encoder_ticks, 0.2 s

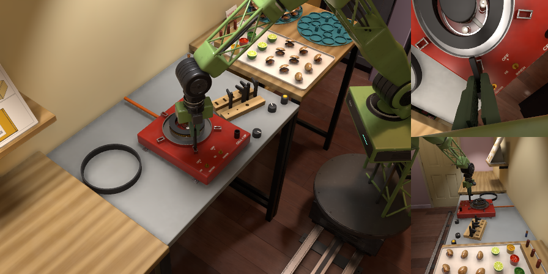R joints -18 35 96 0 49 95, 832 252 950, 0 0 -100, -97 -23 0, 7. Torso joints 545. Base. Camera 847 1260 1998, -3 -69 -72, -100 5 0
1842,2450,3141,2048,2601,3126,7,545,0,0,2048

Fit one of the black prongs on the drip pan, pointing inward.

1842,2451,3142,2048,2601,3126,0,545,0,0,2048
